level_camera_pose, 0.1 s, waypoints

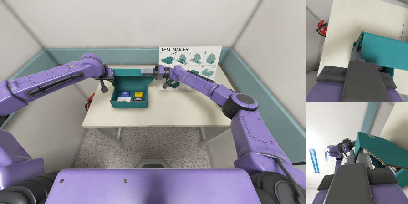R -61 393 490, -100 -3 1, -2 90 43, 15. L -256 427 472, -4 83 55, 100 1 5, 2. Base. Head 0 55. Camera 609, 0 82 58, 100 0 0
R485598372400497501498590543015 L436607368496583555600501505002 B500500500 E500500

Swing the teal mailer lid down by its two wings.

R484600372400500502500598520000 L436607368496585552600500507000 E502500
